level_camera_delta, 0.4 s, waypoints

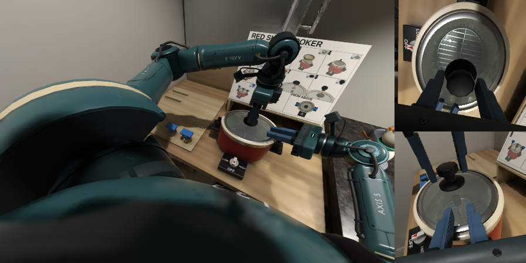R 266 349 306, -69 32 64, 68 0 73, 21. L 201 313 353, 0 100 0, 50 0 86, 47. Base. Head 50 49. Camera 504, 0 75 66, 100 0 0

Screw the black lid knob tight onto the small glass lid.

R498508501498500499499 L501501501500500500487 B500500500
